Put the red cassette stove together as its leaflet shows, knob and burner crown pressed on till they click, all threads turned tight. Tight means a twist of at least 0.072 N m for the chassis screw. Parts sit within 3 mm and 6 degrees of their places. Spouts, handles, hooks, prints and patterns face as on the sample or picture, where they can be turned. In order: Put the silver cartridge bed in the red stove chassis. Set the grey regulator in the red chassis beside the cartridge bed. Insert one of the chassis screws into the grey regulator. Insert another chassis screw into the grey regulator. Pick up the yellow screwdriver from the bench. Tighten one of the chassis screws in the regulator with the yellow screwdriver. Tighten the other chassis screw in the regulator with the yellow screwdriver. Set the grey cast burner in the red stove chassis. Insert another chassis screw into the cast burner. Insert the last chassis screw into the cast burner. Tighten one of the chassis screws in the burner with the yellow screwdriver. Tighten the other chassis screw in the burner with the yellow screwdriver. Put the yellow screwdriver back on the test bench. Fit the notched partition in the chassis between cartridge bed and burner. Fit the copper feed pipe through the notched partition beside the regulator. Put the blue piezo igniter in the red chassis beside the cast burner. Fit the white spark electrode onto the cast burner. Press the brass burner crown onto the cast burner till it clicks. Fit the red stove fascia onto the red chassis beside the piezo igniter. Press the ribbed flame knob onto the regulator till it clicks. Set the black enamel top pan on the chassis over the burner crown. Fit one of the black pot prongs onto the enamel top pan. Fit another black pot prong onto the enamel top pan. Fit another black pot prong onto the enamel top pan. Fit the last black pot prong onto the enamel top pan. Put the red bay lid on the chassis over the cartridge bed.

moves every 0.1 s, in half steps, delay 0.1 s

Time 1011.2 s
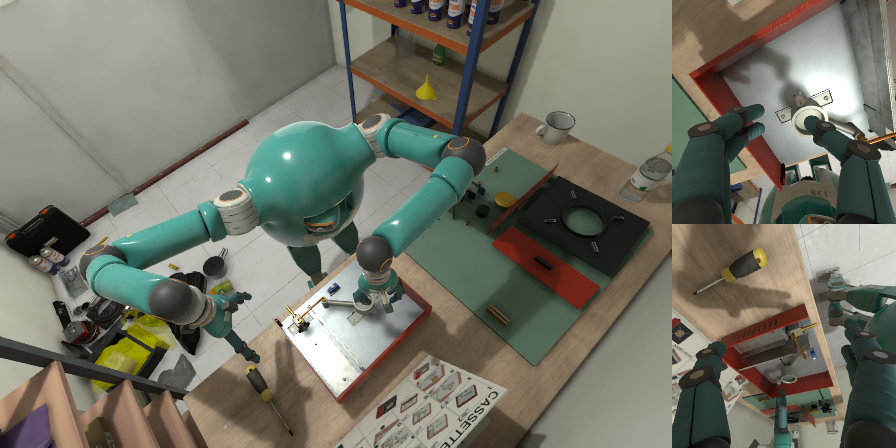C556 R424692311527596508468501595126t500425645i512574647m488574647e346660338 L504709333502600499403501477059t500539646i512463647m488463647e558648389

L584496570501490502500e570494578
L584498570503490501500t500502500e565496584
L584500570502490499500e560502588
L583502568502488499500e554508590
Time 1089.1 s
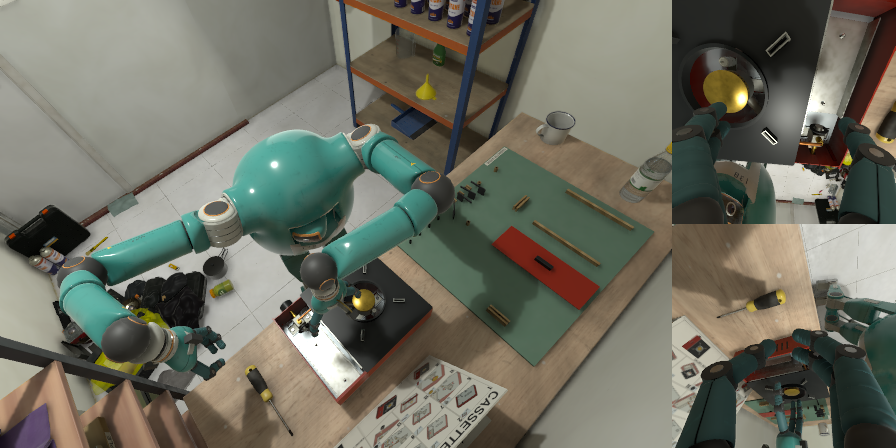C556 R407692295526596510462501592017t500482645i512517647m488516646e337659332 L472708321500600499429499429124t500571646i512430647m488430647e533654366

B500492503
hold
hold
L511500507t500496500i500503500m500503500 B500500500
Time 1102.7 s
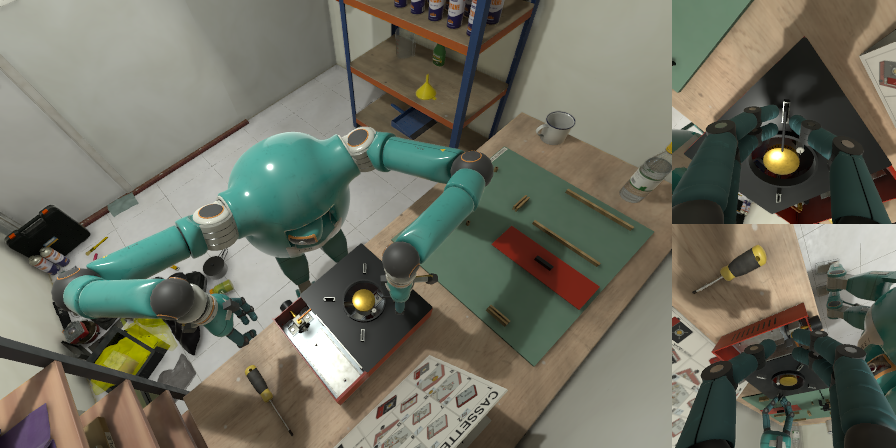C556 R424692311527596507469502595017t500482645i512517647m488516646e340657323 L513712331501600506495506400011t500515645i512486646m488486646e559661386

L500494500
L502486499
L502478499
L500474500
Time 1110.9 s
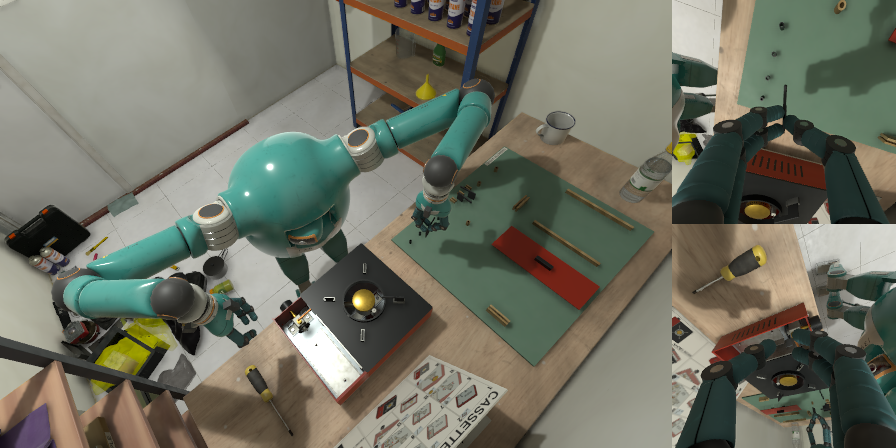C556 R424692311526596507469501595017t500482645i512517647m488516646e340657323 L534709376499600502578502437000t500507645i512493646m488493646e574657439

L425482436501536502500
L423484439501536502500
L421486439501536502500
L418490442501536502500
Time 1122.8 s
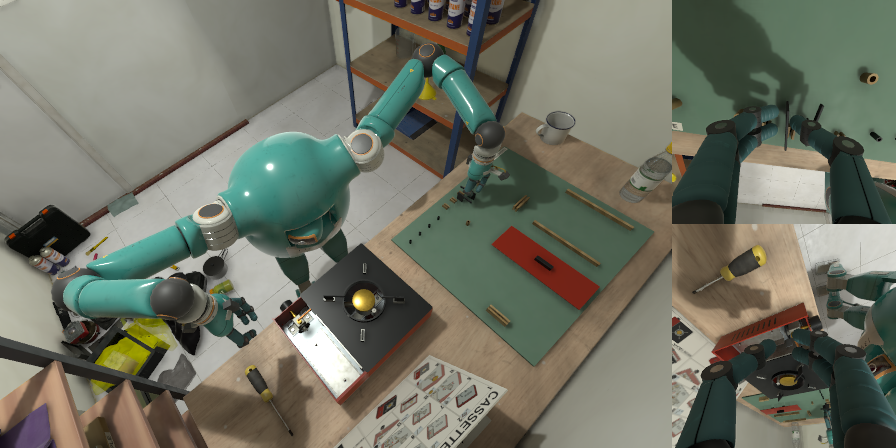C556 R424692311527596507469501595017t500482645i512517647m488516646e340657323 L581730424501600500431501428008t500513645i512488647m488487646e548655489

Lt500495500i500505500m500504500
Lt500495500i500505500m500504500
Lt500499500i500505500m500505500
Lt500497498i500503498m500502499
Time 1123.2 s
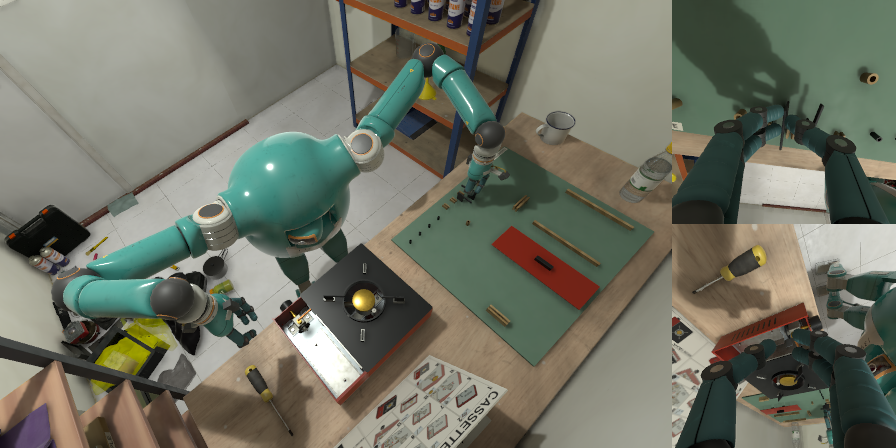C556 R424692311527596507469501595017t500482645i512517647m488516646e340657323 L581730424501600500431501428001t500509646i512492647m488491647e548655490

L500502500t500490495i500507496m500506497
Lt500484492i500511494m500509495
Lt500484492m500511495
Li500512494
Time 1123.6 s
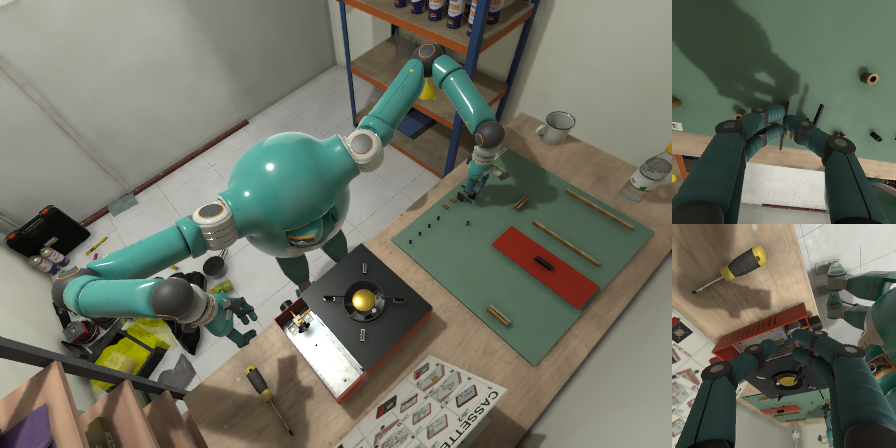C556 R424692311527596507469501595017t500482645i512517647m488516646e340657323 L581730424501600500431501428000t500508645i512493646m488492646e548655489

hold
hold
L500490500i500512495
L500480500
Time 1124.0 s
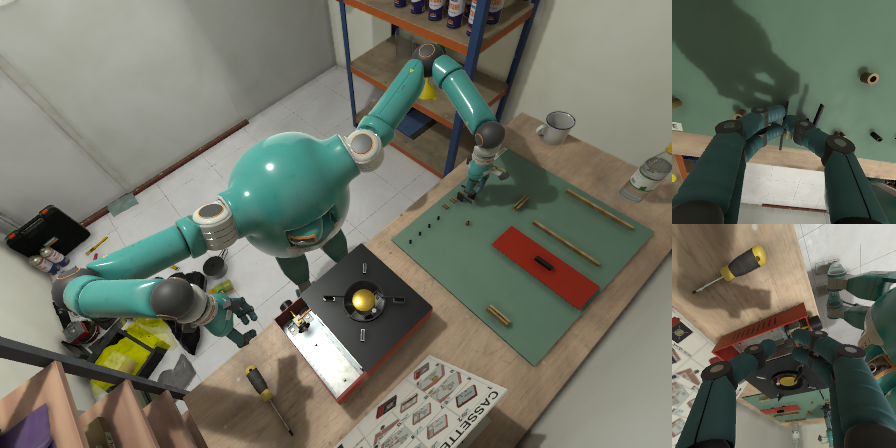C556 R424692311527596507469501595017t500482645i512517647m488516646e340657323 L581730424501600500431501428000t500508645i512494646m488492646e548655490

L500470500
L500466500
L500470500
L500476500
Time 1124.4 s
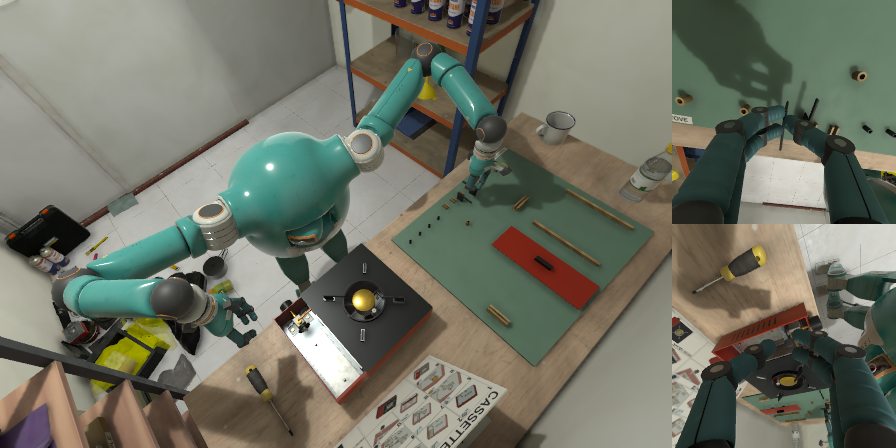C556 R424692311527596507469502595017t500482645i512517647m488516646e340657323 L581724424501600500431501428000t500508645i512494647m488492646e547655490

hold
L500496500
hold
hold
hold
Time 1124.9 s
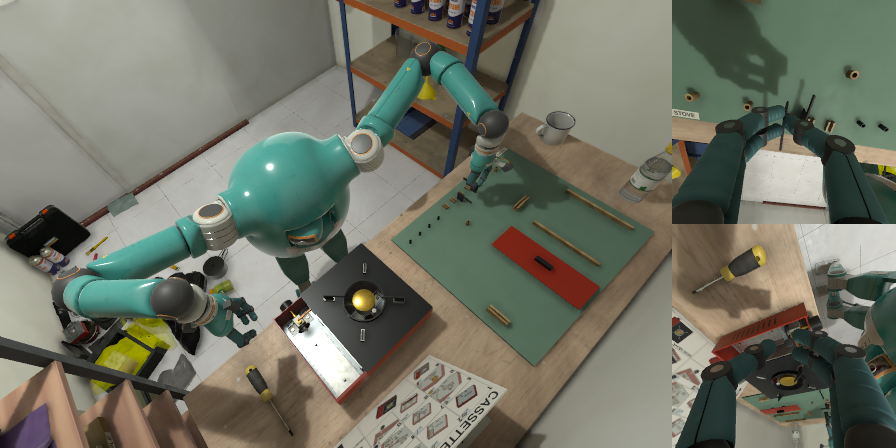C556 R424692311527596507469501595017t500482645i512517647m488516646e340657323 L581721424501600500431501428000t500508645i512494647m488492646e547655490

L496492493e506508498
L489482485502502499500
L473470469502508499500
L458462448502512499500
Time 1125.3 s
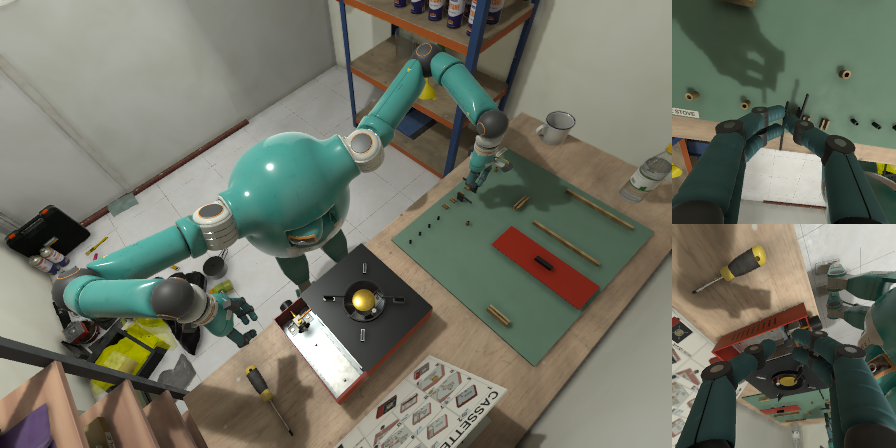C556 R424692311526596507469501595017t500482645i512517647m488516646e340657323 L580719422502600501430502429000t500508645i512493647m488492646e548656490

L446460431502514499500
L437462422500516500500
L434464419500516500500
L434466419502516499500
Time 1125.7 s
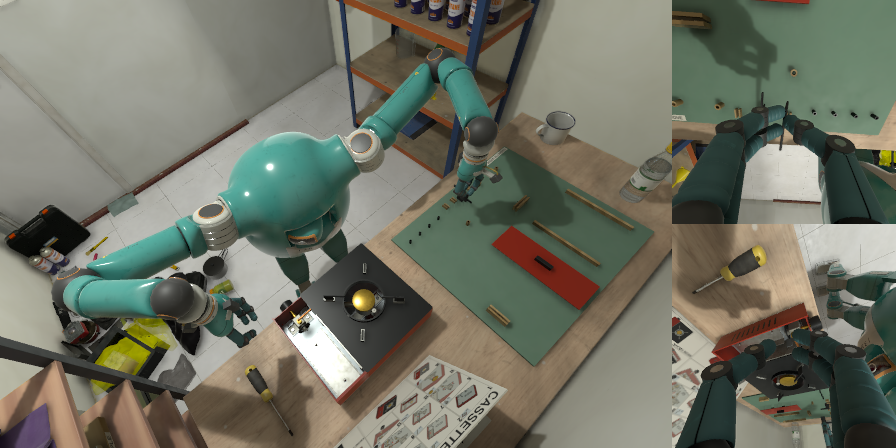C556 R424692311526596507469502595017t500482645i512517647m488516646e340657323 L567710407503600501422503437000t500508645i512494647m488492646e556656482

L434470419502518499500
L433472417500518500500
L433474417499516498500
L434478419499516498500e538510376
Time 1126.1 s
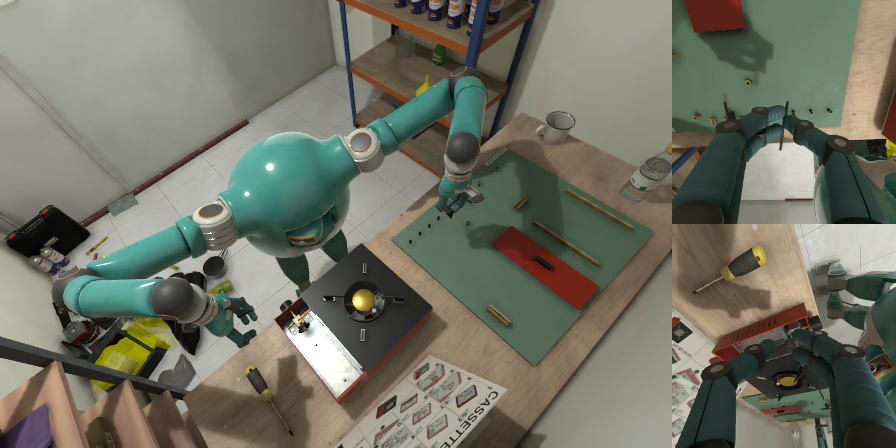C556 R424692311526596507469502595017t500482645i512517647m488516646e340657323 L552703389504600502415504448000t500508645i512494647m488492646e569659461

L434480419500518500500e522502375
L434482419502518499500e510498370
L434486419501516497500e499496374
L434490419499516498500e486494378
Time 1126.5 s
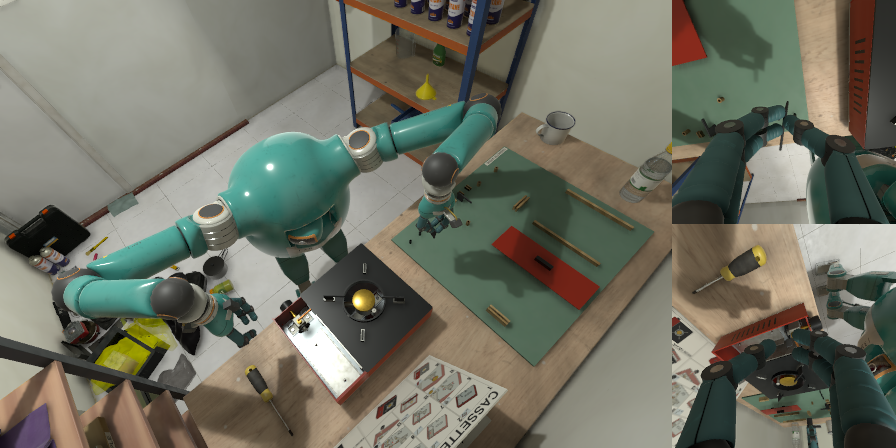C556 R424692311526596507469502595017t500482645i512517647m488516646e340657323 L536698368506600502408506460000t500508645i512494647m488492646e574660426

L434494419500518500500e475486390
L434494419500518500500e463474399
L434496419499516498500e455470405
L434498419499516498500e452478410
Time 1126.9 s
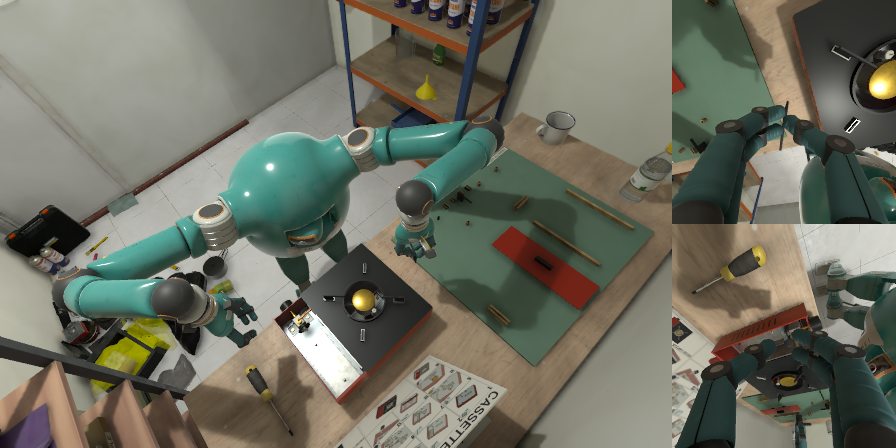C556 R424692311526596507469502595017t500482645i512517647m488516646e340657323 L521697350507600502404507473000t500508645i512494647m488492646e567655403

L434504420499518498500e448492410
L434506419497518499500e442498414
L434508419497516499500e438500419
L434512419499516498500e434502425
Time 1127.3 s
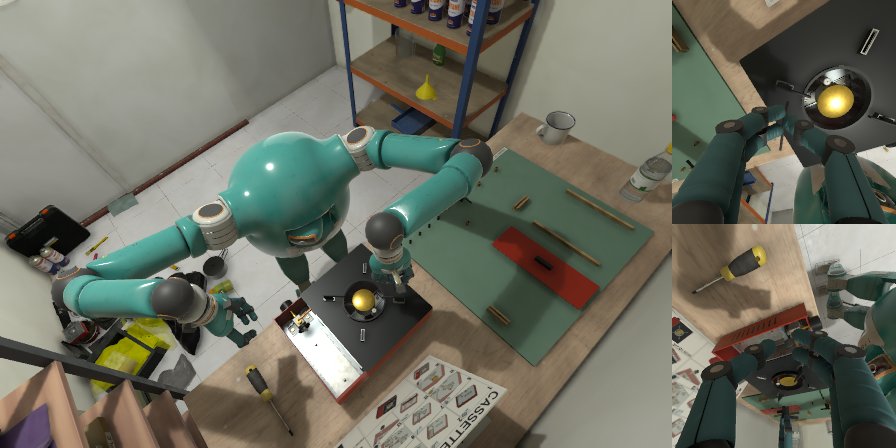C556 R424692311526596507469501595017t500482645i512517647m488516646e340657323 L506698332509600501401509485000t500508645i512494647m488492646e554654383

L434514420499518498500
L435518422497518499500
L444524432497514499500
L455528445498510501500
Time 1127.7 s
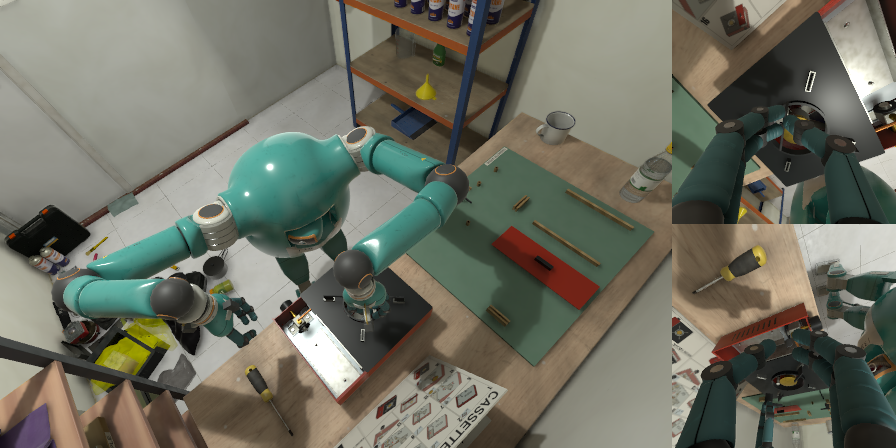C556 R424692311526596507469502595017t500482645i512517647m488516646e340657323 L492702316510599500401510498000t500508645i512494646m488492646e538656369

L472526465498508501500
L488520483
L496512495
hold
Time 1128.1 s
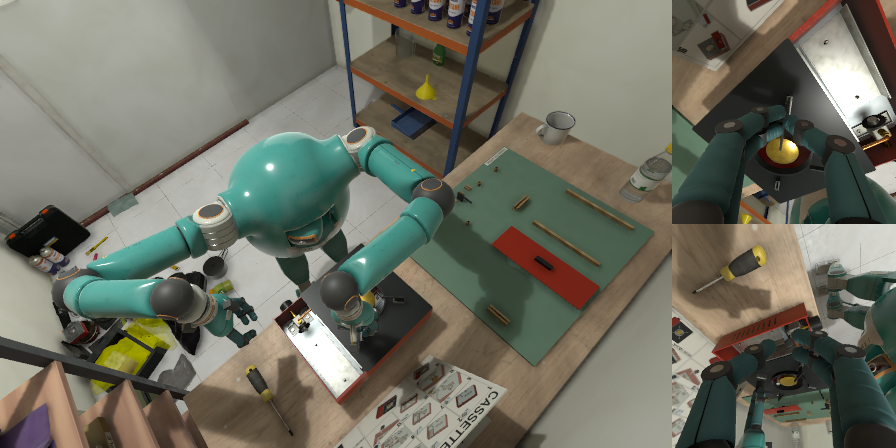C556 R424692311527596507469502595017t500482645i512517647m488516646e340657323 L488707311510599499401510501000t500508645i512494646m488492646e533659365

hold
hold
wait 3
L500506500
L498510501
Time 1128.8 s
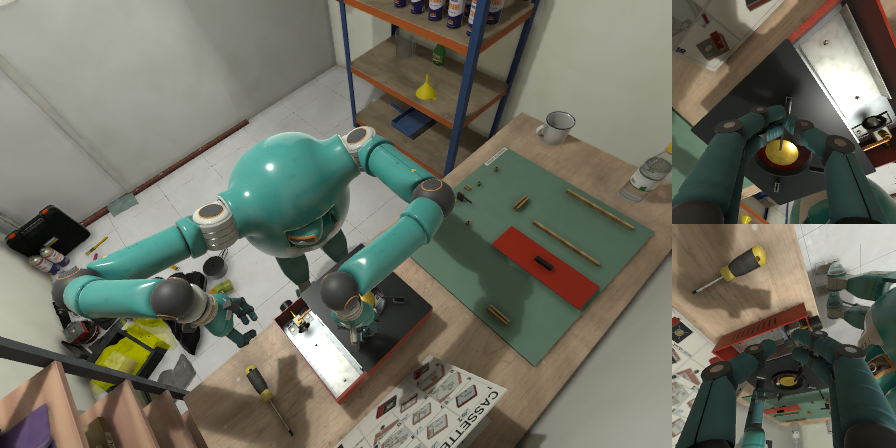C556 R424692311527596507469501595017t500482645i512517647m488516646e340657323 L488707311510599499401510501000t500508645i512494646m488492646e534659365

L498512501
L500512500
L500512500
L500508500
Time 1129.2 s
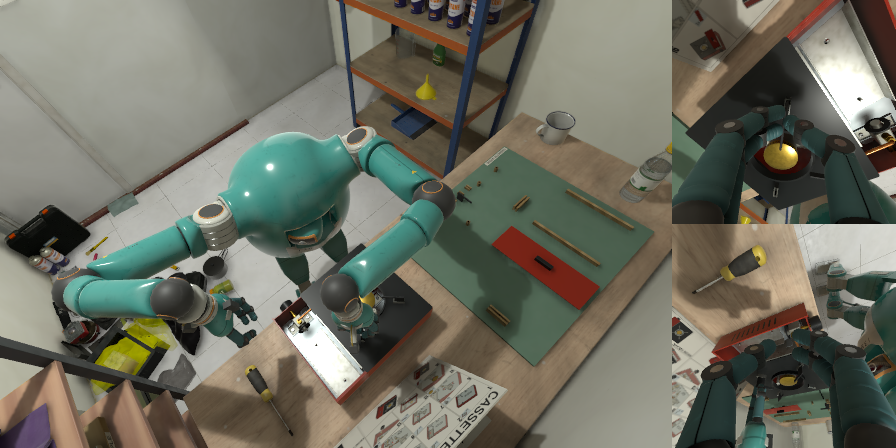C556 R424692311527596507469501595017t500482645i512517647m488516646e340657323 L488710311510599499401510501000t500508645i512494646m488492646e534660365

L500504500
hold
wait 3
L500504500
L500508500
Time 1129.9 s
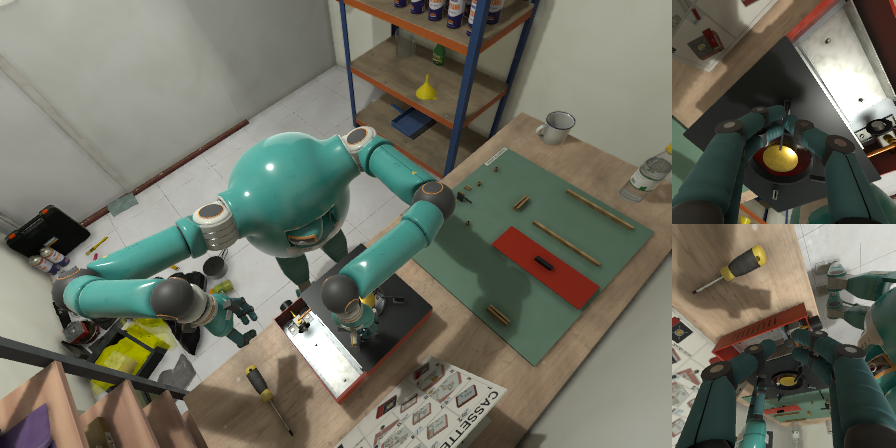C556 R424692311527596507469501595017t500482645i512517647m488516646e340657323 L488711311510599499401510501000t500508645i512494646m488492646e534661365

hold
hold
L500502500
hold
hold
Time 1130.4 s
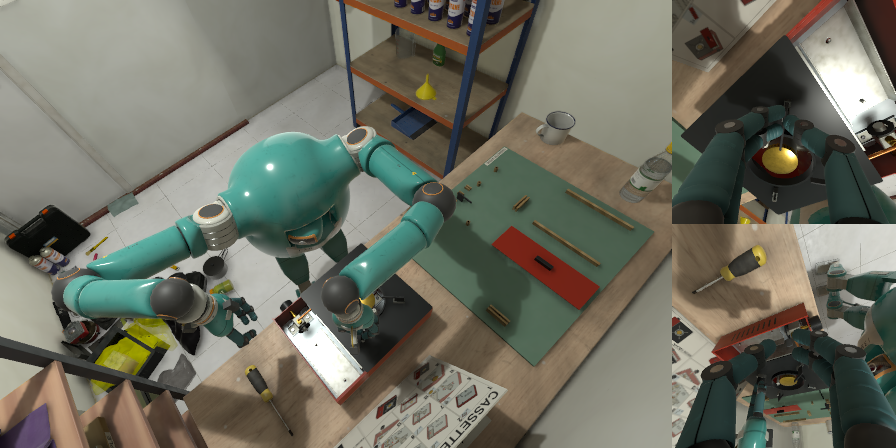C556 R424692311527596507469502595017t500482645i512517647m488516646e340657323 L488712311510599499401510501000t500508645i512494646m488492646e534661365

Lt500493497i500506498m500506498
Lt500501500i500501500m500501500
Lt500502500i500499500m500499500
Lt500502500i500497500m500497500
Lt500503500i500496500m500496500
Lt500504500i500494500m500495500
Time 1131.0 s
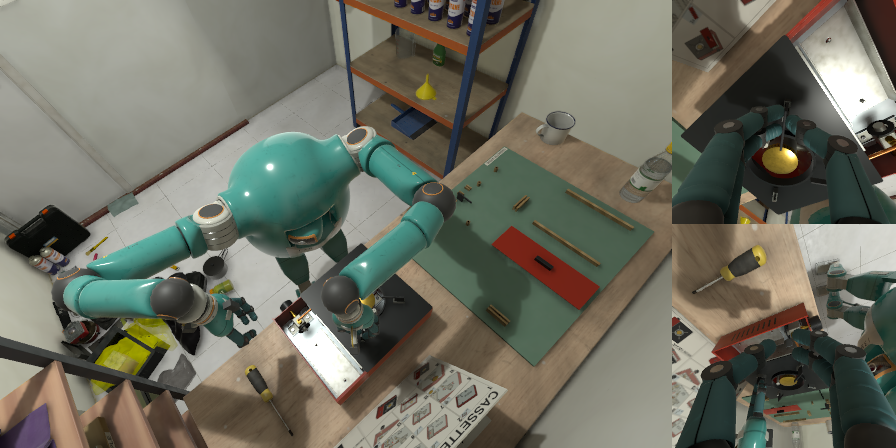C556 R424692311527596507469501595017t500482645i512517647m488516646e340657323 L488712311510599499401510501003t500510645i512491647m488490646e534661365

Lt500504500m500497500
hold
hold
hold
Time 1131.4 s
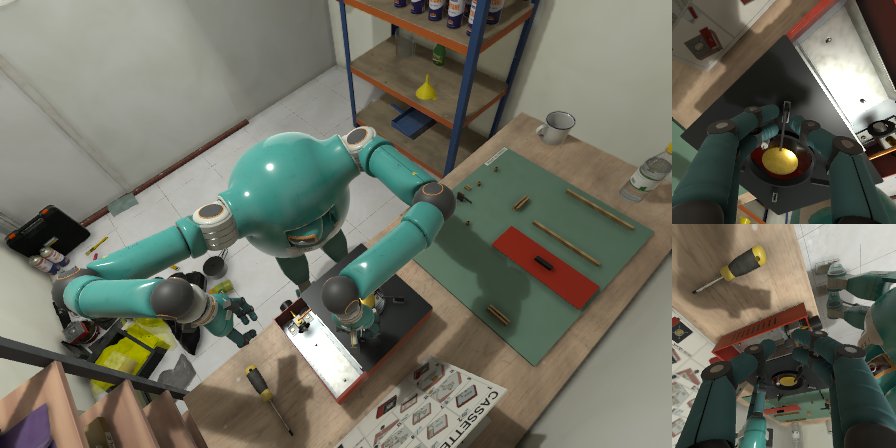C556 R424692311527596507469502595017t500482645i512517647m488516646e340657323 L488712311510599499401510501011t500515645i512486647m488486646e534661365

hold
hold
L500496500
L500490500
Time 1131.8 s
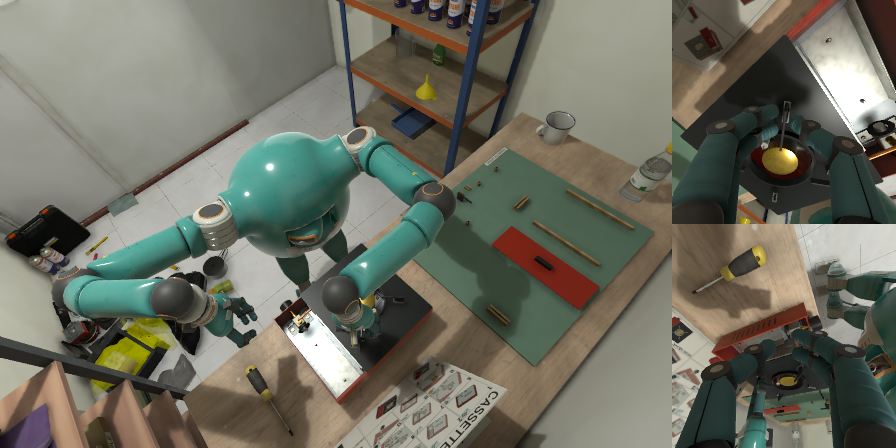C556 R424692311527596507469502595017t500482645i512517647m488516646e340657323 L488712311510599499401510501011t500515645i512486647m488486646e534661365

L500482500
L500474500
L500478500
L500490500
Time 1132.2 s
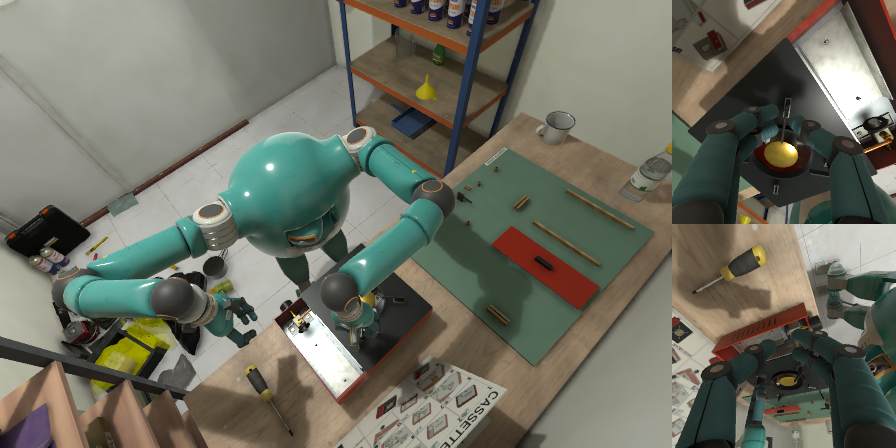C556 R424692311527596507469502595017t500482645i512517647m488516646e340657323 L488707311510599499401510501011t500515645i512486647m488486646e534659365

L500498500
hold
hold
L506496506t500501500m500499500
L518490515500498500500
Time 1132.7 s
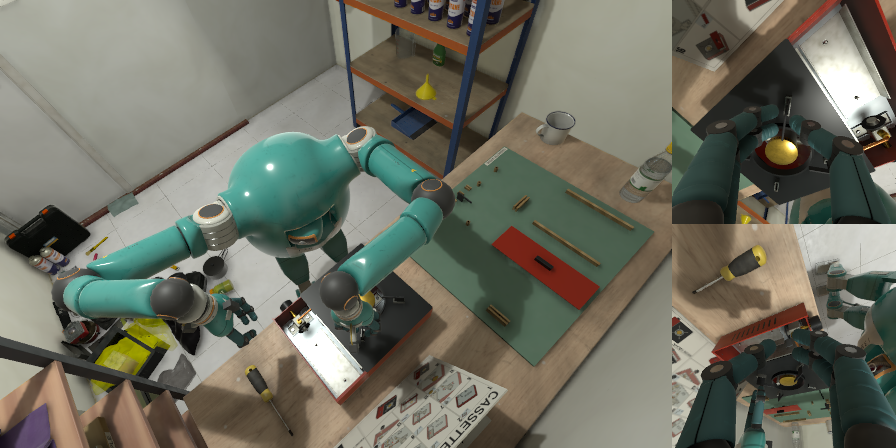C556 R424692311527596507469501595017t500482645i512517647m488516646e340657323 L489706311510599499401510501012t500515645i512486647m488486646e534659365

L538486532500494500500
L554486550501490502500
L568490562501488502500
L575492570501486502500
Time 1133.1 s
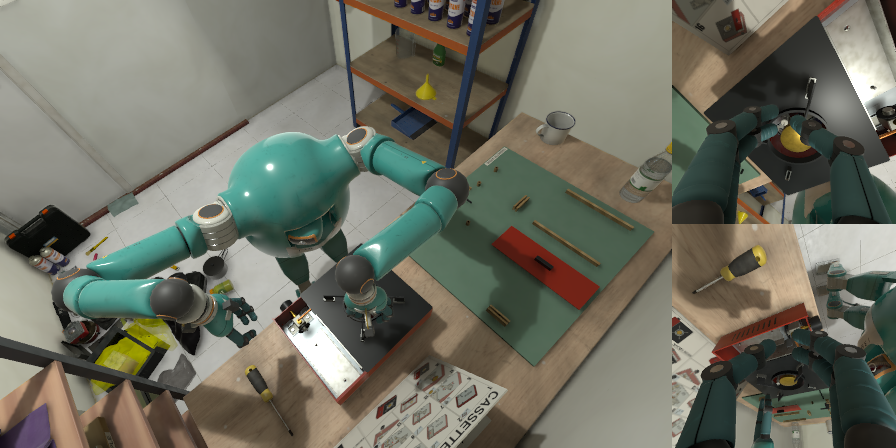C556 R424692311527596507469501595017t500482645i512517647m488516646e340657323 L498704319509600499401509496013t500516645i512486647m488486646e542658371

L577496574503486503500
L575498576503486503500e568496581
L573500577501486502500
L572502578501486502500
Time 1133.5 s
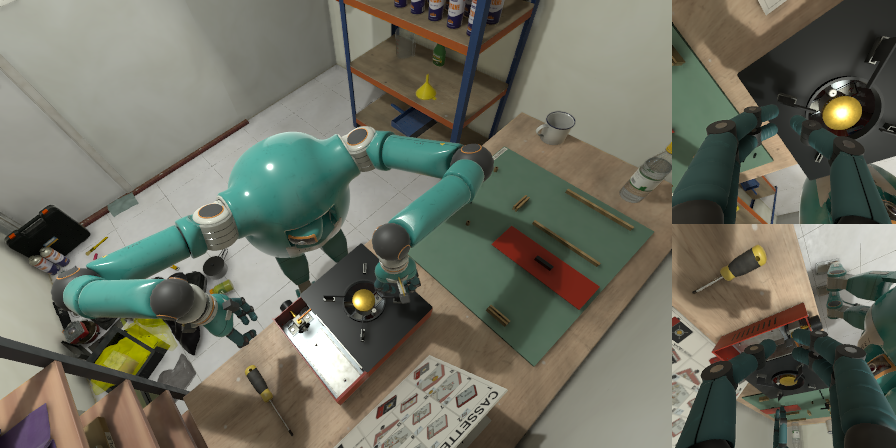C556 R424692311527596507469502595017t500482645i512517647m488516646e340656323 L516703338507600500402507484013t500516645i512486647m488486646e562657392

L570506578501486502500
L568506579501486502500
L566506580501488502500
L566508581501488502500
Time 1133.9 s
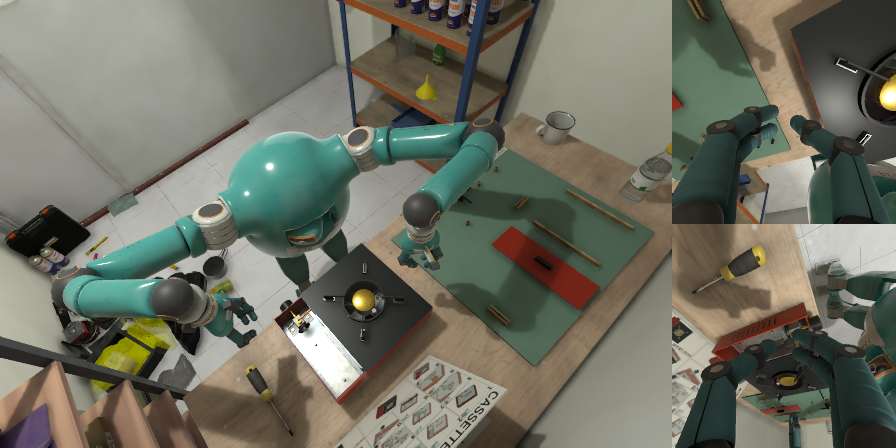C556 R424692311527596507469501595017t500482645i512517647m488516646e340657323 L531704355506600500404506474013t500516645i512486647m488486646e572659414

L565510584501486502500
L563514583501486504500
L561516585501486504500
L560516588501486502500
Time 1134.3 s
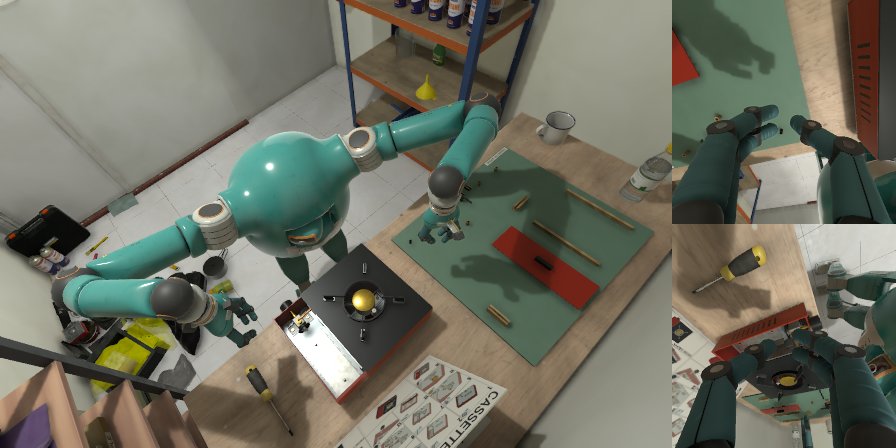C556 R424692311527596507469501595017t500482645i512517647m488516646e340657323 L546707374503600501407503464013t500516645i512486647m488486646e575660441

L558518588501486502500
L556520587501486502500
L554522590501486502500e454496612
L555524591501488502500
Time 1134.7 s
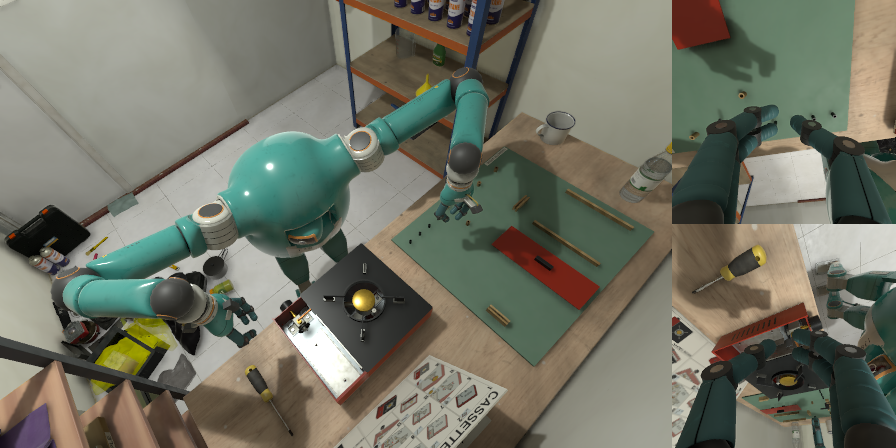C556 R424692311527596507469501595017t500482645i512517647m488516646e340657323 L558712394502600501411502454013t500516645i512486647m488486646e567659467

L553526592498488501500
L551526591500486500500
L545526586501486502500
L540524577501488502500e447502557
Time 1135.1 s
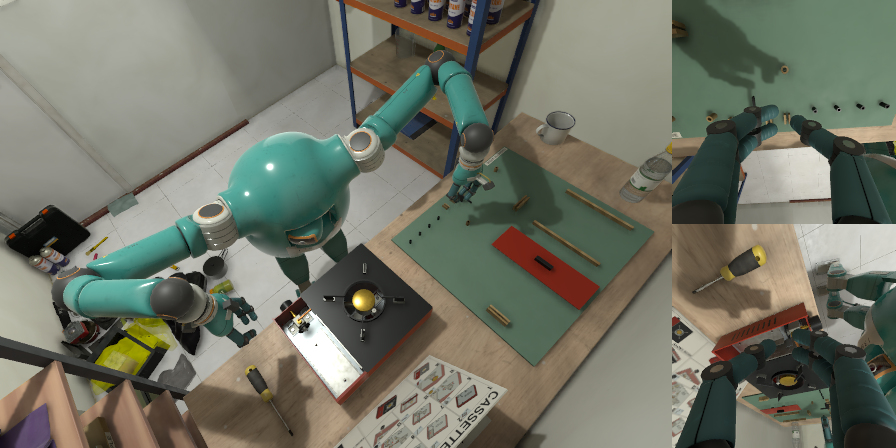C556 R424692311527596507469502595017t500482645i512517647m488516646e340657323 L569718413500600500416500445013t500516645i512486647m488486646e553658486

L529518556500492500500
L517512532500496500500
L507506515
hold
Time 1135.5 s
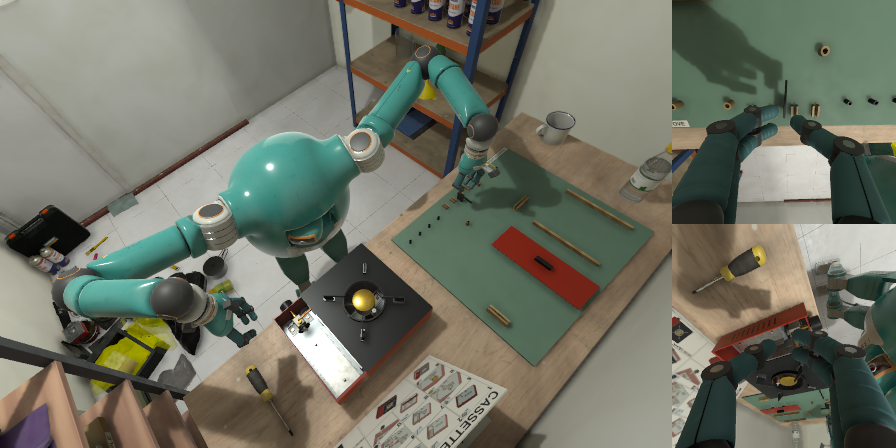C556 R424692311527596507469502595017t500482645i512517647m488516646e340657323 L573721422500600500418500442013t500516645i512486647m488486646e547659492

hold
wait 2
L499518498
L497534497499500498500
L497538499
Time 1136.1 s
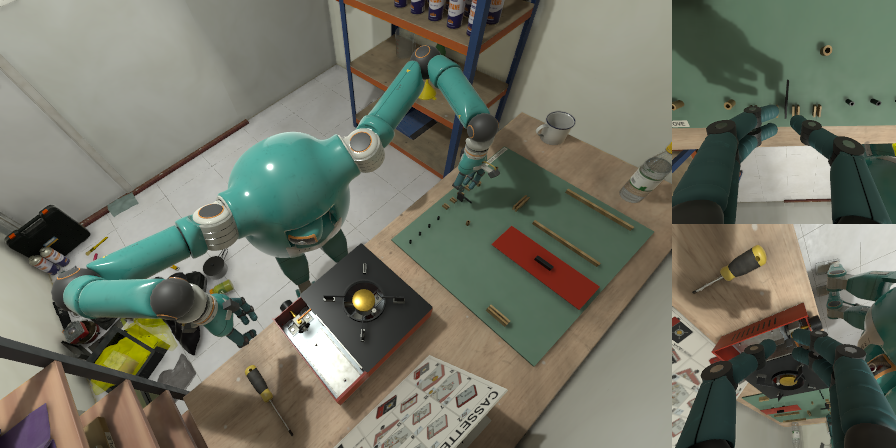C556 R424692311527596507469502595017t500482645i512517647m488516646e340657323 L573722422500600500418500442013t500516645i512486647m488486646e547658492

L498532501
L500524500
L500518500
hold
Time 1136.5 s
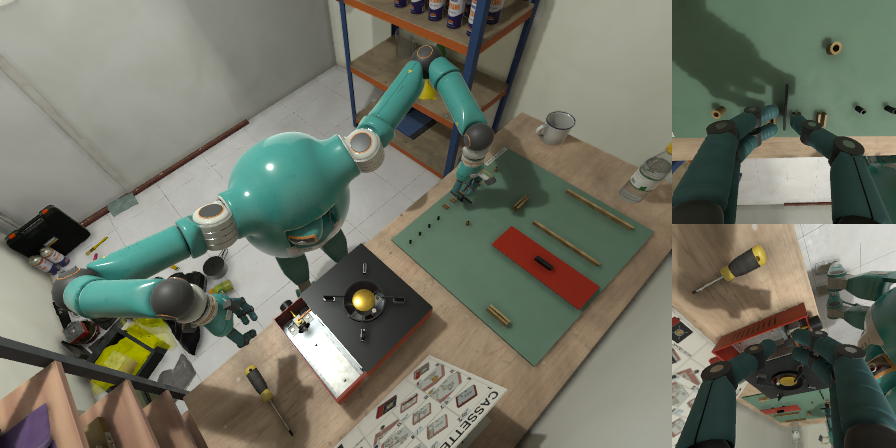C556 R424692311527596507469502595017t500482645i512517647m488516646e340657323 L573729422500600500418500442013t500516645i512486647m488486646e548658491

hold
hold
hold
Lt500496500i500505500m500504500
Lt500495500i500506500m500505500
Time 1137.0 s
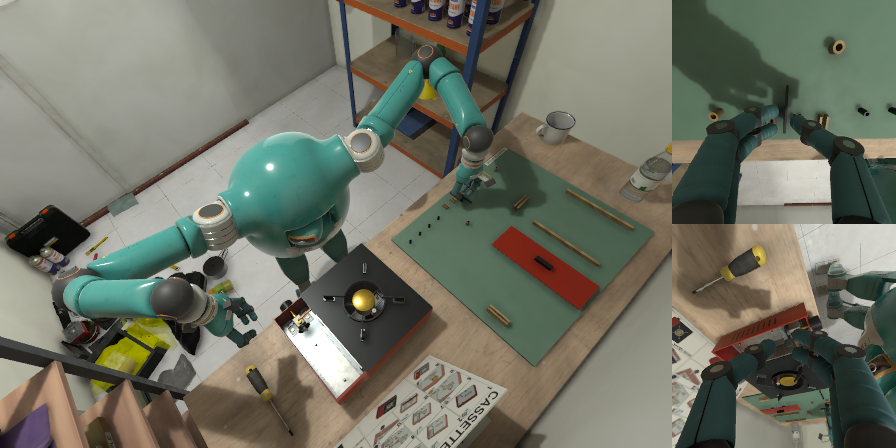C556 R424692311527596507469501595017t500482645i512517647m488516646e340657323 L573730422501600500418500442011t500515645i512487647m488486646e548658491

Lt500495500i500506500
Lt500495500i500506499m500505500
Lt500495500i500505499m500505500
Lt500499500i500504500m500505500
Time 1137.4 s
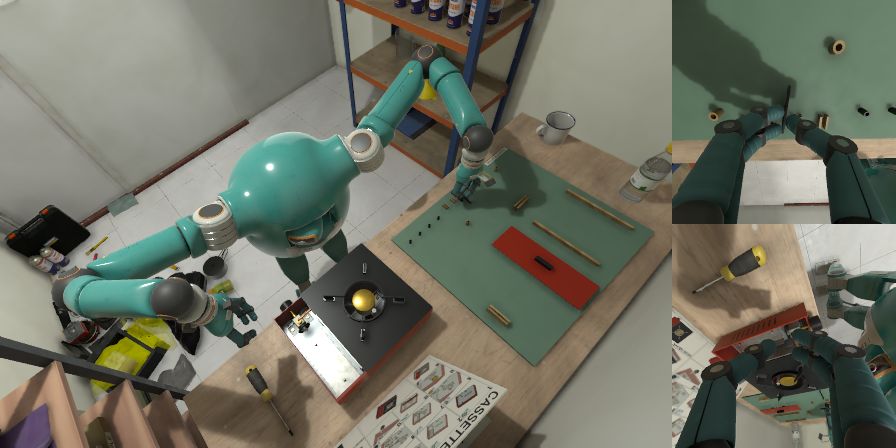C556 R424692311527596507469501595017t500482645i512517647m488516646e340657323 L573730422501600500418500442000t500510646i512493647m488491647e548658491

Lt500497498i500503499m500502499
Lt500490495i500507496m500506496
Lt500484492i500511494m500510495
Lt500484492i500512494m500511495
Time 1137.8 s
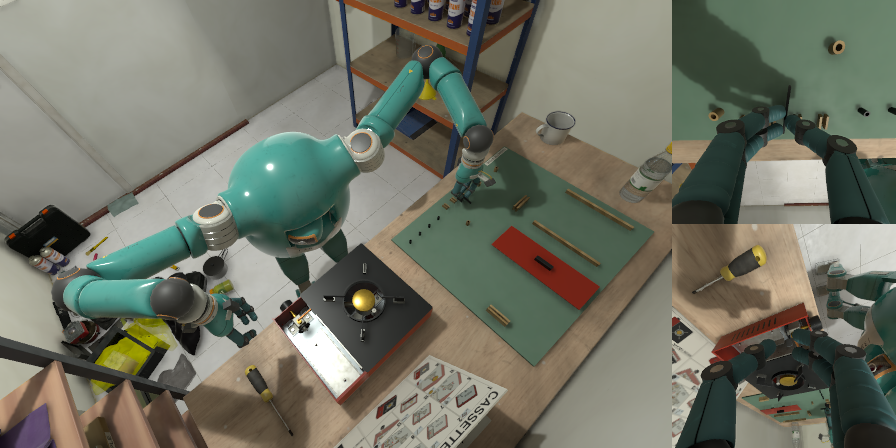C556 R424692311527596507469501595017t500482645i512517647m488516646e340657323 L573730422501600500418500442000t500508645i512494646m488492646e548658491

hold
hold
L500492500
L500480500
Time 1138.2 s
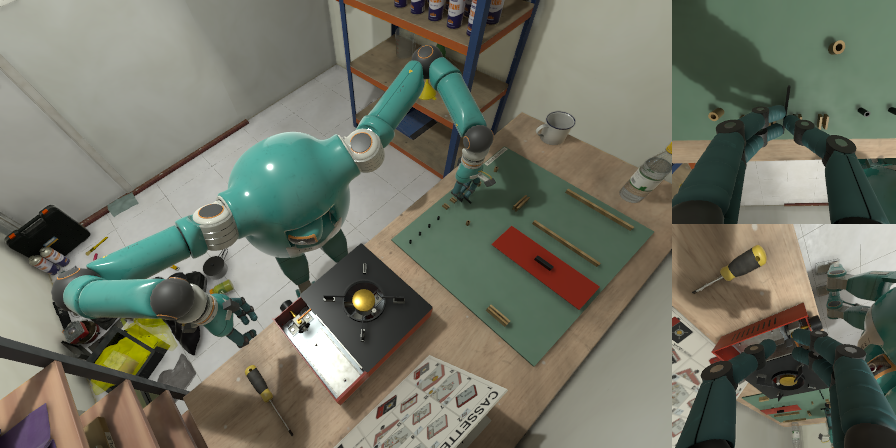C556 R424692311527596507469501595017t500482645i512517647m488516646e340657323 L573730422500600500418500442000t500508645i512494646m488492646e548658491

L500470500e497506505
L500466500e499508504
L500470500
L500478500
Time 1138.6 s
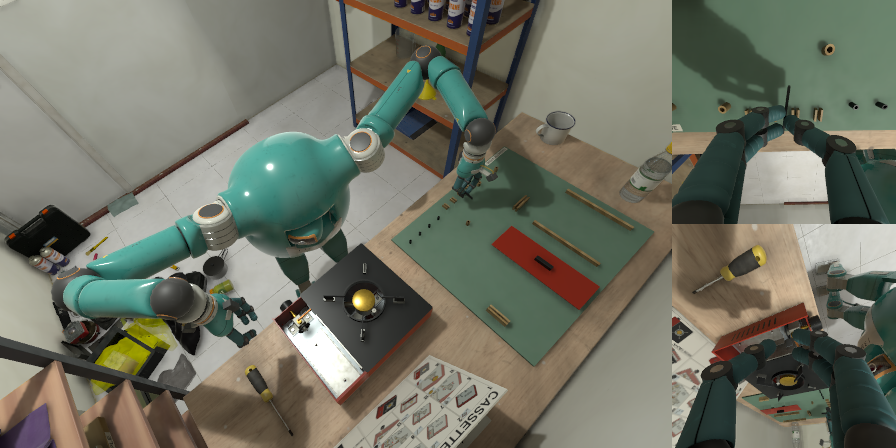C556 R424692311527596507469502595017t500482645i512517647m488516646e340657323 L573723422501600500418500442000t500508645i512494646m488492646e547659492

L499488498
L500496500
hold
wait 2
L497498490
